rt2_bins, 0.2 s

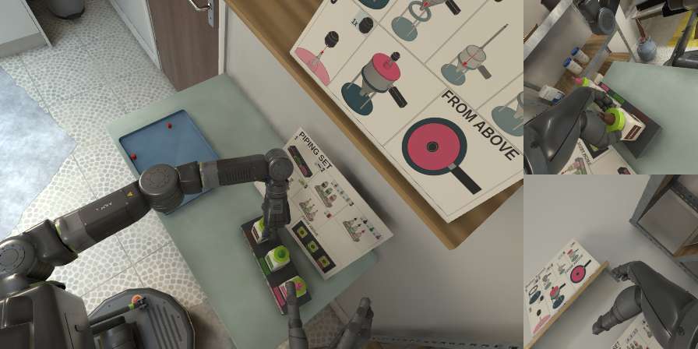R 530 -122 553, 63 77 11, 73 -63 26, 96, tips 15 -12 123, 21 106 124, 4 106 125, -13 107 122, -28 104 102. L 606 110 149, 0 0 -100, 37 93 0, 40, tips 14 -19 124, 24 -74 125, 6 -74 125, -10 -42 56, -22 -42 51. Base. Camera 359 -83 1067, 30 34 -89, 88 -45 13

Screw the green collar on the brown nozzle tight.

0 128 128 128 128 128 128 0 128 128 128 128 128 128 128 128 128 128 128 128 128 128 128 128 128 128 128 128 128 188 128 136 130 128 124 129 128 123 130 128 128 128 128 128 128 128 128 128
